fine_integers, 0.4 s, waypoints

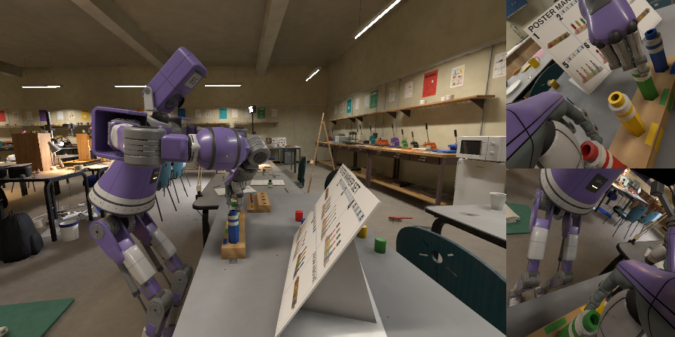R 454 -193 943, -1 -1 -100, -70 71 0, 13, tips 12 27 124, 19 66 126, 6 44 70, -10 40 62. L 421 -35 942, 0 1 -100, -92 39 1, 11, tips 11 -28 123, 27 -63 125, 6 -44 70, -10 -40 62. Base. Camera 642 -903 1181, -17 97 -15, 99 17 -1
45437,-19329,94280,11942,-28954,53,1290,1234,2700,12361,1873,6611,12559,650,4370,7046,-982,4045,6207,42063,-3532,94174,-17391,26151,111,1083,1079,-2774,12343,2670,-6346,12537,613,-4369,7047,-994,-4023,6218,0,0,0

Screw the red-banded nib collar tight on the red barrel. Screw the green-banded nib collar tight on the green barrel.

45446,-19342,94299,2052,-31296,10,13,1886,5481,11368,1996,3707,11343,651,4373,6593,-981,4097,5772,42143,-3536,94313,-8509,30231,-46,9,2104,-5557,11343,2017,-3725,11344,617,-4372,6541,-993,-4075,5783,-7,-2,-1
